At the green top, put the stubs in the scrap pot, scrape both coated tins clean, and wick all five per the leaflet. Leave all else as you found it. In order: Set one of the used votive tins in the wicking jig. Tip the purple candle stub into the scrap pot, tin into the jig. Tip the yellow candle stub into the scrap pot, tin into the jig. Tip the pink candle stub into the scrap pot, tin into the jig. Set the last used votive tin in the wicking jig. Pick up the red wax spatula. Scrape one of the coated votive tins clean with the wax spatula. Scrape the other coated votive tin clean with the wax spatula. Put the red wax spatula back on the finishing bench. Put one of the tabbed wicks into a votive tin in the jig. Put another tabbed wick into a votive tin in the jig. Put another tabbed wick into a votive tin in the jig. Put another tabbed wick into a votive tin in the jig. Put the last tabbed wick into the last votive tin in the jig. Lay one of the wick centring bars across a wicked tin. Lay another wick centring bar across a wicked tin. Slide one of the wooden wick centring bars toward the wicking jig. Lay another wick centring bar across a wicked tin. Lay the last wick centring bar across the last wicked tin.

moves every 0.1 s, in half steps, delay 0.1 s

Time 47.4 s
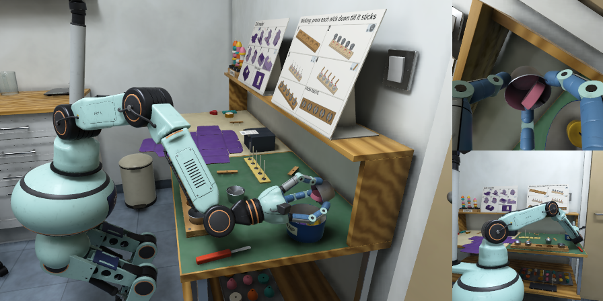C522 R556593410596481521519598504050t500468646i529516647m471517646e449547443

hold
hold
R500500500
Ri489495497
R501498502499500506500
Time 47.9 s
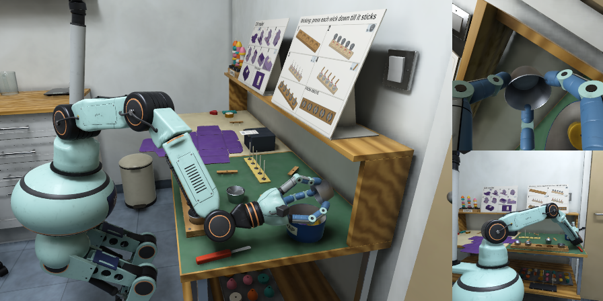C522 R556593410595478520522598505050t500468646i529516647m471517646e450549443

R507496503497500517500
R511490505493498536500
R515486507488498557500
R513484508484498569500
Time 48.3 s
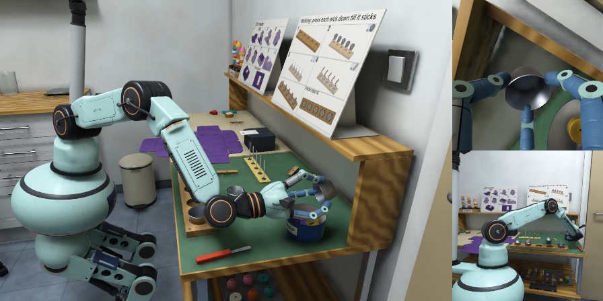C522 R557592411598497522503600502050t500468646i529516647m471517646e448542444

R508486509483500575500
R487492513483500570500
R454500522486500561500
R425508532487500555500
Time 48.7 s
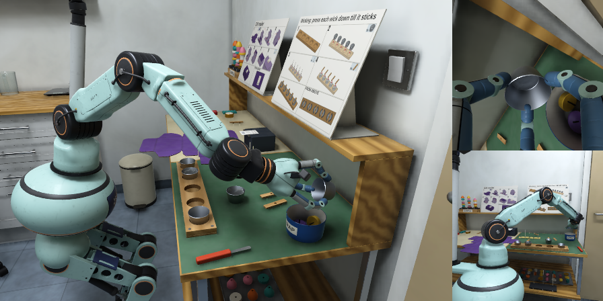C522 R556592413586547519454588490050t500468646i529516647m471517646e444525451

R406518540489500551500
R397522544489500548500
R395522545489498548500
R395524545491498550500
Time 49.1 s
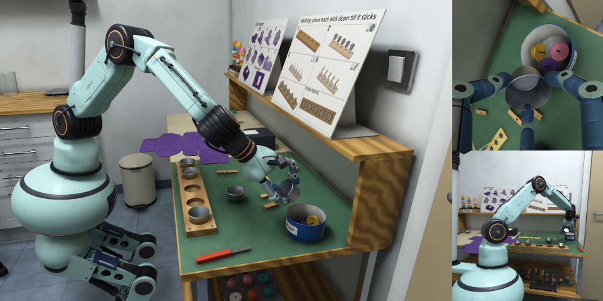C522 R535596421564576513426566484050t500468646i529516647m471517646e437510461

R393526546492498549500
R395526548492498549500
R395524548491498550500
R395524545491500550500
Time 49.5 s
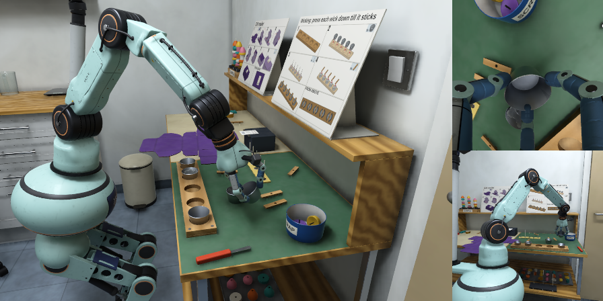C522 R512601430535593507409536480050t500468646i529516647m471517646e431500470

R395526545492500549500
R397526544492498549500i490493496m511495496
R397526544492498549500
R412524538492500542500
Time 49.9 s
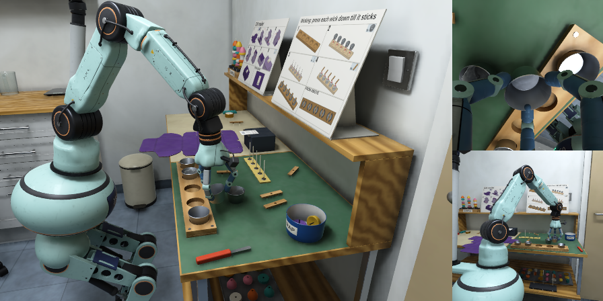C522 R489607439502600500402502479050t500468646i529516646m471517646e428495477

R437518528494500531500
R462510519498500518500
R482504510
R495502503501500504500
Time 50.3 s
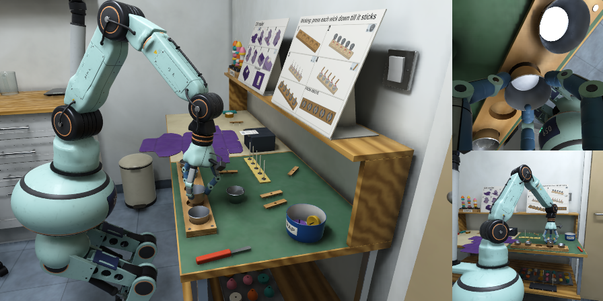C522 R477609444484599496403484480050t500468646i529516646m471517646e428494481

hold
hold
Ri489495497
R498502501
R500506500
